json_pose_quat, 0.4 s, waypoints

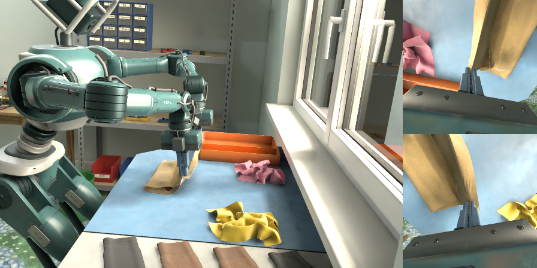R 434 -153 813, 11 0 -99, 98 -14 11, 1. L 456 55 830, 11 0 -99, -99 7 -11, 2. Base. Camera 541 -1229 1242, -6 96 -28, 100 7 6
{"right": {"position": [0.434, -0.153, 0.813], "rotation": [0.036, 0.755, 0.653, 0.044], "gripper": 0.001}, "left": {"position": [0.456, 0.055, 0.830], "rotation": [0.039, -0.680, 0.731, -0.038], "gripper": 0.002}, "base": [0.000, 0.000, 0.000]}

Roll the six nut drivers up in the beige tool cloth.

{"right": {"position": [0.404, -0.151, 0.832], "rotation": [0.050, 0.754, 0.652, 0.061], "gripper": 0.000}, "left": {"position": [0.420, 0.058, 0.852], "rotation": [0.061, -0.679, 0.730, -0.054], "gripper": 0.001}}
